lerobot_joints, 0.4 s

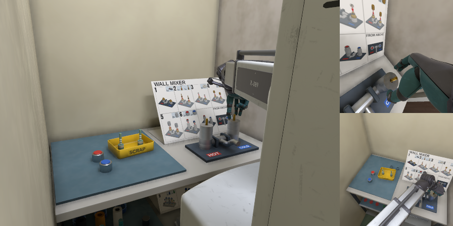R joints 22 88 107 -29 -63 53, 653 -314 141, 1 0 -100, 38 -92 0, 63, tips 12 9 121, 24 85 123, 6 88 123, -8 29 68, -17 30 59. Torso joints 699. Base. Camera -147 353 433, 88 -39 -28, -40 -92 2
{"j1.pos": 21.7, "j2.pos": 88.2, "j3.pos": 107.4, "j4.pos": -28.7, "j5.pos": -63.3, "j6.pos": 53.3, "grip.pos": 68, "thumb_x.pos": 12.2, "thumb_y.pos": 8.7, "thumb_z.pos": 121.3, "index_x.pos": 23.7, "index_y.pos": 85.5, "index_z.pos": 123.1, "middle_x.pos": 6.4, "middle_y.pos": 88.1, "middle_z.pos": 122.6, "ring_x.pos": -8.0, "ring_y.pos": 29.1, "ring_z.pos": 68.3, "little_x.pos": -16.9, "little_y.pos": 30.3, "little_z.pos": 59.3, "t1.pos": 698.9, "forward.pos": 0.0, "left.pos": 0.0, "turn_left.pos": 0.0}

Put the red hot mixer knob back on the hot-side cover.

{"j1.pos": 18.2, "j2.pos": 92.2, "j3.pos": 88.7, "j4.pos": -26.9, "j5.pos": -65.7, "j6.pos": 49.1, "grip.pos": 59, "thumb_x.pos": 15.0, "thumb_y.pos": 11.0, "thumb_z.pos": 122.1, "index_x.pos": 23.4, "index_y.pos": 82.4, "index_z.pos": 123.1, "middle_x.pos": 6.5, "middle_y.pos": 82.8, "middle_z.pos": 123.3, "ring_x.pos": -8.6, "ring_y.pos": 31.0, "ring_z.pos": 78.2, "little_x.pos": -17.8, "little_y.pos": 32.5, "little_z.pos": 70.6, "t1.pos": 698.9, "forward.pos": 0.0, "left.pos": 0.0, "turn_left.pos": 0.0}
